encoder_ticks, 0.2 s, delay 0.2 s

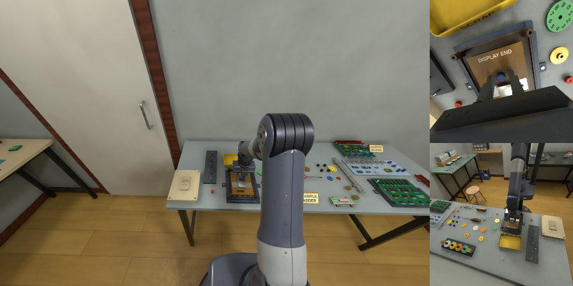R joints -2 42 90 0 48 2, 516 15 843, 1 0 -100, -1 -100 0, 33. Torso joints 469. Base. Camera 26 155 1505, 77 1 -64, 2 -100 0
2027,2530,3067,2046,2589,2076,33,469,0,0,2048

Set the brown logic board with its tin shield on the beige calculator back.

2026,2530,3065,2046,2591,2077,12,469,0,0,2048
